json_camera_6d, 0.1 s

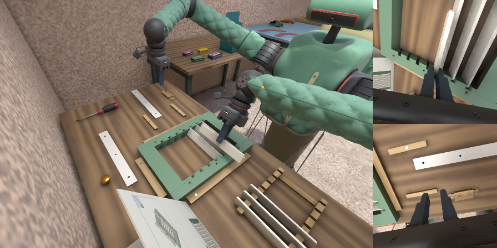R -123 -198 779, -2 75 66, -63 -53 58, 22. L 125 55 604, -36 86 36, 69 -1 73, 6. Camera 532, 3 -75 -67
{"right": {"position": [-0.123, -0.198, 0.779], "rotation": [-0.780, 0.400, -0.481, -0.625, -0.526, 0.577], "gripper": 0.022}, "left": {"position": [0.125, 0.055, 0.604], "rotation": [-0.629, -0.507, 0.589, 0.688, -0.010, 0.726], "gripper": 0.006}}

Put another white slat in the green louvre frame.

{"right": {"position": [-0.123, -0.197, 0.779], "rotation": [-0.780, 0.399, -0.481, -0.625, -0.526, 0.577], "gripper": 0.022}, "left": {"position": [0.091, 0.032, 0.633], "rotation": [-0.632, -0.506, 0.587, 0.648, 0.071, 0.758], "gripper": 0.000}}
